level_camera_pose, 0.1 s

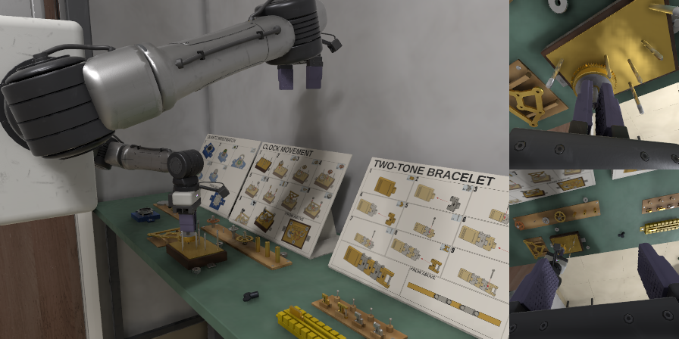R 109 -27 1020, 0 100 0, 54 0 -84, 94. L -187 346 1082, 0 100 0, -12 0 -99, 9. Base. Camera 424, 0 17 98, 100 2 0
R527493505500600500554500416094 L453587521500600500488500401009 B500500500

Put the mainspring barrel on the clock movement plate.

L453589521500600500488500401019
